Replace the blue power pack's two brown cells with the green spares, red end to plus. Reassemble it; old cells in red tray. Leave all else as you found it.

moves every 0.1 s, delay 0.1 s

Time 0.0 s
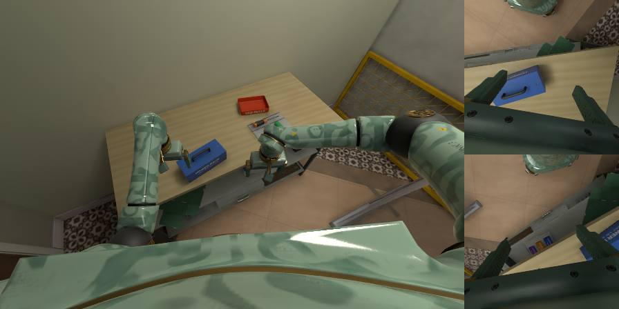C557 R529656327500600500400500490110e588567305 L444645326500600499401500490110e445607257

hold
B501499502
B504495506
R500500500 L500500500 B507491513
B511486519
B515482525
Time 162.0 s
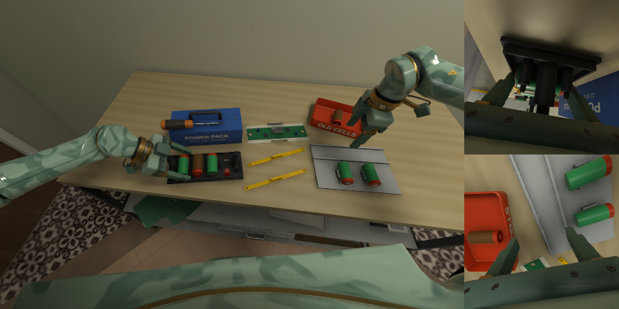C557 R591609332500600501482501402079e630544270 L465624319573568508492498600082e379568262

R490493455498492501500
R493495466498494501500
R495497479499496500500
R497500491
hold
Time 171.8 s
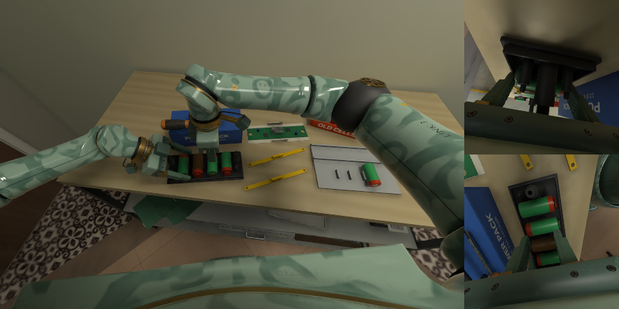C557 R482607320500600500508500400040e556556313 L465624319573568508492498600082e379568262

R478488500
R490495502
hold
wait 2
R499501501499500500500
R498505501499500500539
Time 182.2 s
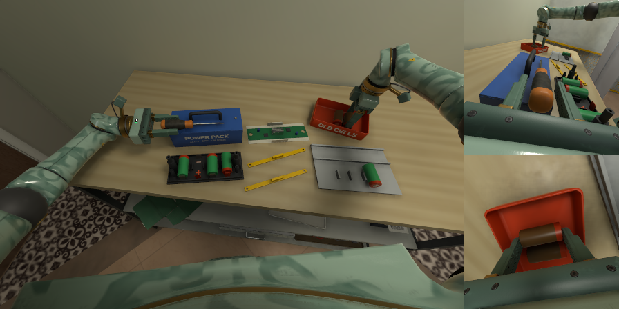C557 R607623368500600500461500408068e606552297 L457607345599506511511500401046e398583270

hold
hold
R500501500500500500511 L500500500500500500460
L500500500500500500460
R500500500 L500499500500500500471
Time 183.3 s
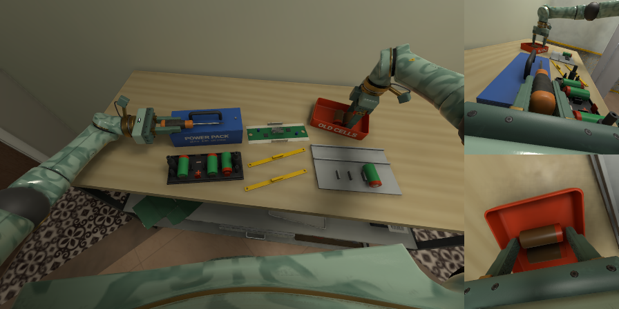C557 R607623368500600500461500408079e606552297 L458607345599507511511500401028e398583270

R500481497500499500500 L499477499
R500479484500497500500 L490467497
R500482469500495500500 L478462496
R500486456500492500500 L465464495
R499489448500491501500 L457470493502500501500
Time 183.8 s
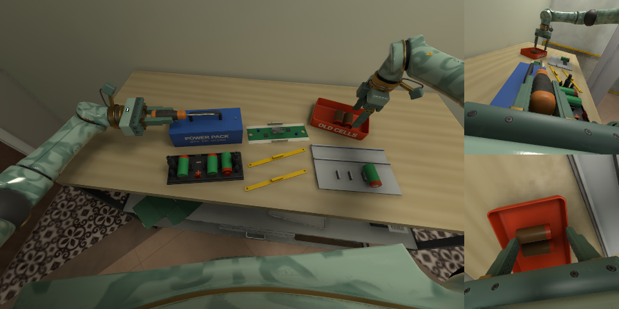C557 R607615361501600500465501406079e615548290 L453594345599507511511500401028e392579267

R499491445499491501500 L461476486507501506500
R499491443499490501500 L469480479513502512500
R499490444499490501500 L481487471520505519500
R500491445499490500500 L489492465525508524500
R500492449499491500500 L492494462526511527500
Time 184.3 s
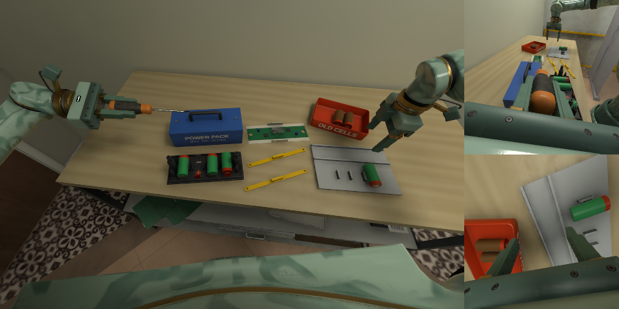C557 R607609329500600501484501401079e634540260 L434582334596528510503526404028e374565254

R499493454499492501500 L493494461526514527500
R499495466499494501500 L493495461525517527500
R500497477499496500500 L492496461523519527500
R500498489499498500500 L491500462521522527500
L491503462519524527500
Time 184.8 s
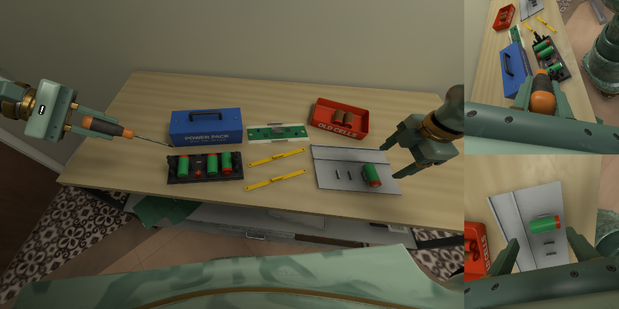C557 R607606311500600501496501400079e637534247 L430579315575565508460555427028e365552242

R500500500 L490506461516526527500
L490509462513527526500
L490511464510527524500
L491511468508526521500
L493509476505520516500
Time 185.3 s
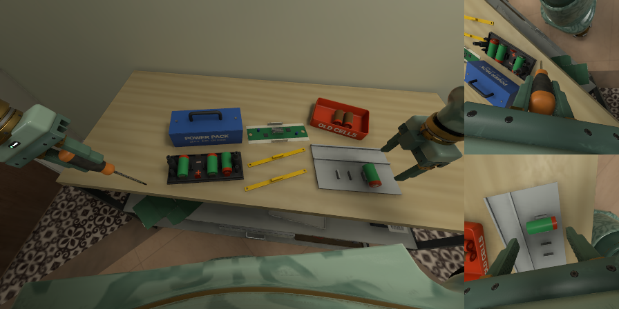C557 R607606310500600500496500400079e637534247 L425584292534594503408533480028e362541233

L496505484502513511500
L498502492500507506500
hold
hold
hold
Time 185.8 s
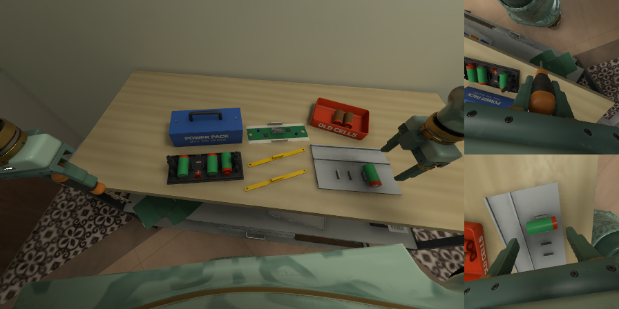C557 R607606310500600500496500400079e637534247 L423586286520598501402520498028e362541234

R498510499
R497521500
R497528500
R496529500
R497525499
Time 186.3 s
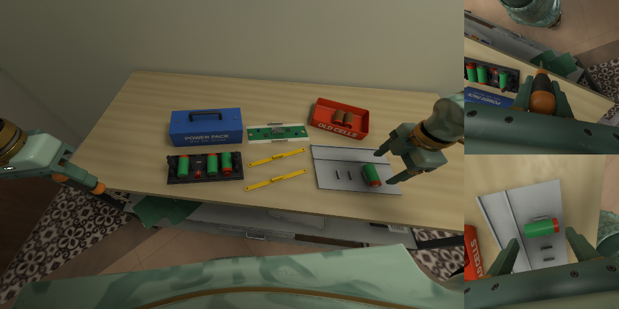C557 R606614310500600500496500400079e637536249 L423586286520598501402520497028e362541234

R499517499
R500508499
hold
hold
R500499500
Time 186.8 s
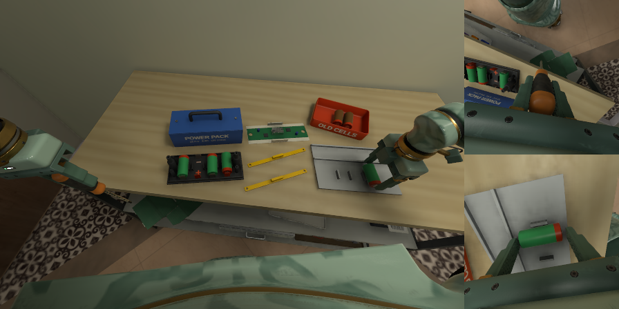C557 R605622310500600500496500400079e637538252 L423586286520598501402520497028e362541234

R500499500500499500460
R500499500500499500460
R500500500500500500460
R500500500500500500490
R500500500500500500490
R500500499500500500490
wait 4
R500489500
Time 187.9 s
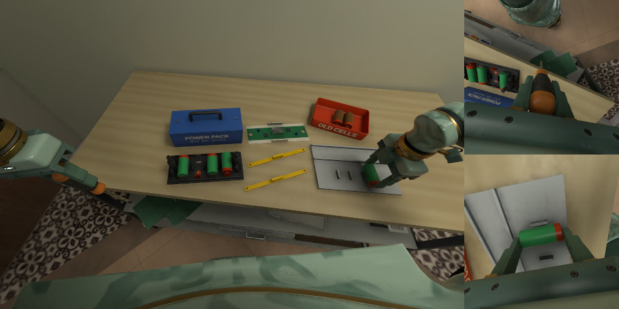C557 R605622310500600500497500400068e637538252 L423586286520598501402520497028e362541234

R499477500
R492468500
R481466501
R464476503500499500500
R449488504
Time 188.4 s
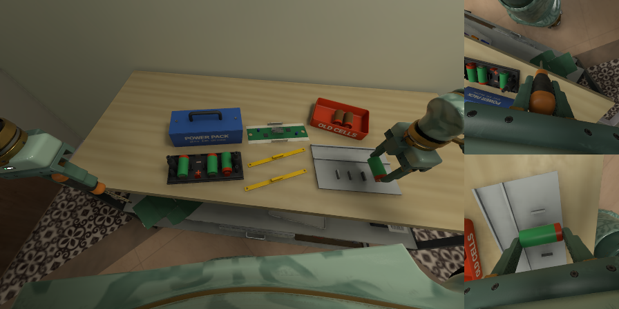C557 R601610310500600500497500400068e637536250 L423586286520598501402520497028e362541234

R441493504500499500500e489513539
R441494504500498501500
R440493504500498501500
R440494503
R441494504500498500500
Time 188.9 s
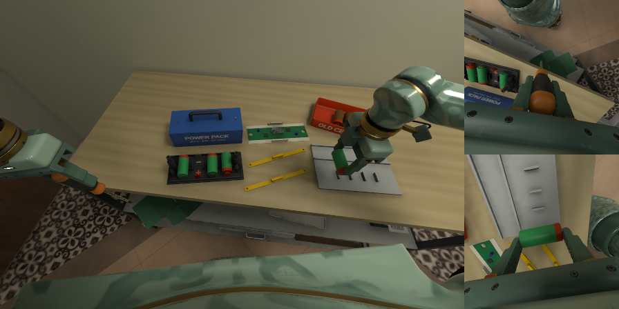C557 R570605312500600500499500400068e629543271 L423586286520598501402520497028e362541234

R441493504
R441493504500498501500e458507545
R441494504e455504541
R441494503500499501500
R441494503500498500500
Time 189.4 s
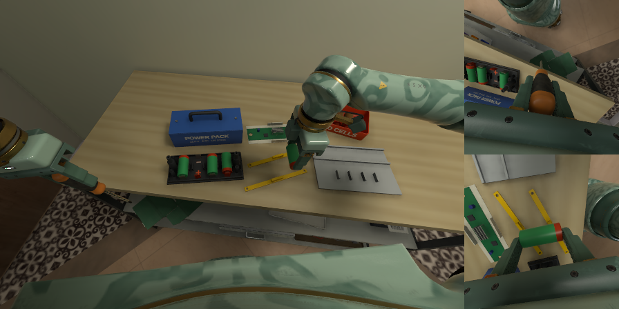C557 R537602314500600499502499400068e607549297 L423586286520598501402520497028e362541234

R441495504
R441495504501499501500
R442497503501498501500
R443500504 L500499499
R443506504500498501500
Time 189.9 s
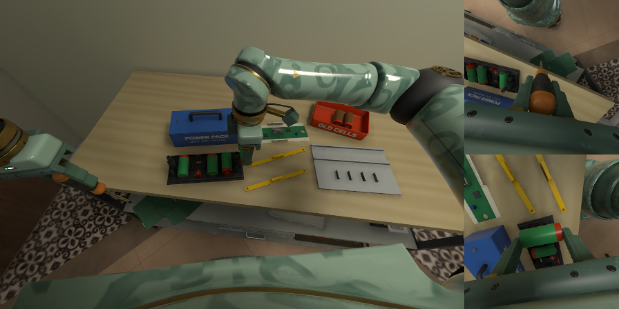C557 R505600316501600500505499400068e576550312 L423586286520598501402520497028e362541234

R446513504
R450521504
R457525503501499501500
R470522502
R483516502500499501500
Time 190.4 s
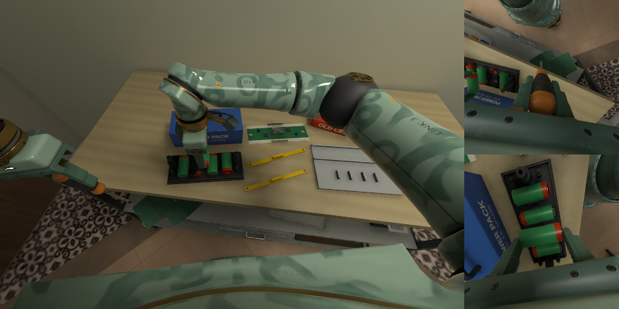C557 R476608318501600499507499400068e548554311 L423586286520598501402520497028e362541234

R494509501500499501500
hold
R501500500
hold
hold
hold
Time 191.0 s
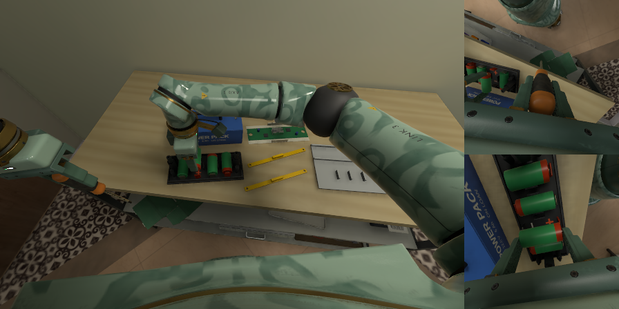C557 R471613318500600500508500400068e543556310 L423586286520598501402520497028e362541233

R501506500
R501513500501500500500
R500515500
R500513499
R500511499
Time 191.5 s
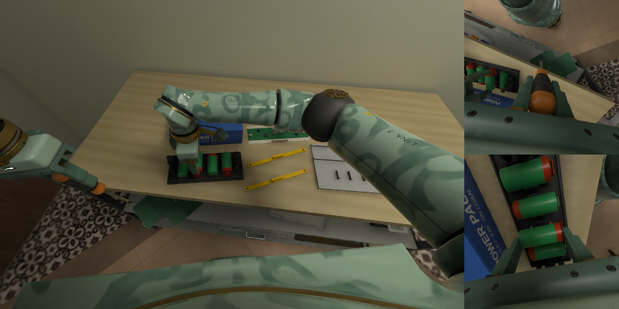C557 R471618318500600500508500400068e543559309 L423586286520598501402520497028e362541233

R501510500
R501508500
hold
hold
hold
R501502500500500500511
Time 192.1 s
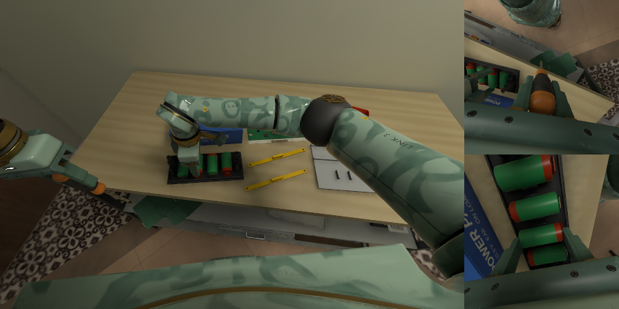C557 R471621318500600500508500400068e543561308 L423586286520598501402520497028e362541234

R501500500
R500497500
R500496499
R500494499
R501491500
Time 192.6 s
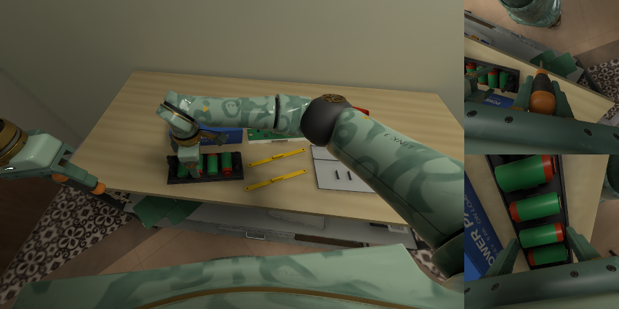C557 R471621318500600500508500400079e543561308 L423586286520598501402520497028e362541234

hold
hold
R500499499
hold
R500499499500500500461
hold
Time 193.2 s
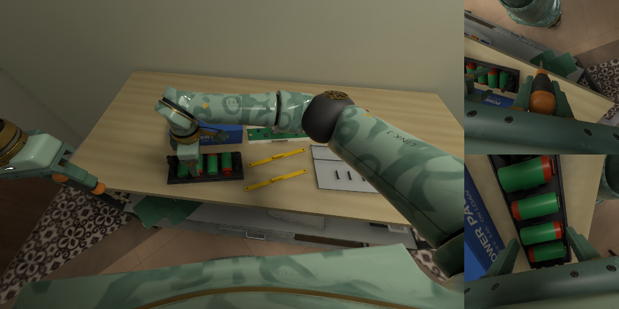C557 R471619318500600500508500400079e543560309 L423586286520598501402520497028e362541234

R500500500
hold
hold
R501500499
hold
R500503500
